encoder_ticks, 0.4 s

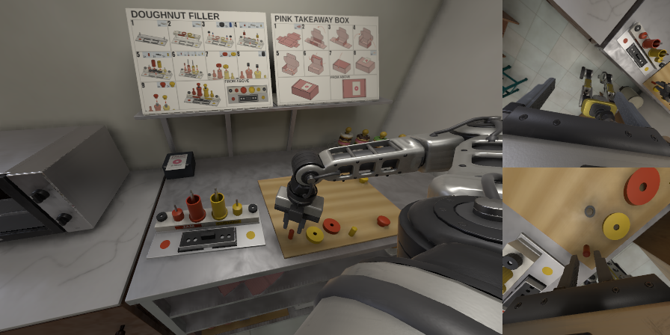R joints 67 91 -87 137 -105 76 -71, 267 -326 68, 0 0 -100, -87 -49 0, 29. L joints 160 39 -119 94 -38 107 -131, 330 200 468, 0 0 -100, 0 -100 0, 110. Torso joints 440. Base. Head -38 36. Camera 109 -53 489, 64 -49 -59, -61 -79 0
2814,3079,1058,3605,859,2917,1238,29,3867,2491,689,3119,1615,3265,556,110,440,0,0,2048,1621,2458

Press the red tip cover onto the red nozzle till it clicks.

2770,3056,1027,3578,802,2867,1251,29,3867,2491,689,3119,1615,3265,556,110,440,0,0,2048,1622,2457
